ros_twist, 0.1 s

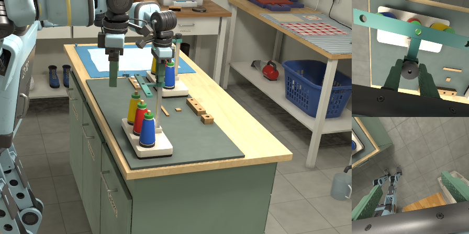R 400 -407 432, 0 0 -100, 0 -100 0, 110. L 551 12 270, 0 0 -100, -21 98 0, 29. Base. Camera 438 -1736 936, 9 90 -42, 99 -7 8

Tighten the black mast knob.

right_twist: {linear: {x: 0.000, y: 0.000, z: 0.000}, angular: {x: 0.00, y: 0.00, z: 0.00}}
right_gripper: {position: 0.110}
left_twist: {linear: {x: 0.001, y: -0.004, z: 0.000}, angular: {x: 0.01, y: 0.02, z: -1.13}}
left_gripper: {position: 0.000}
cmd_vel: {linear: {x: 0.000, y: 0.000}, angular: {z: 0.00}}
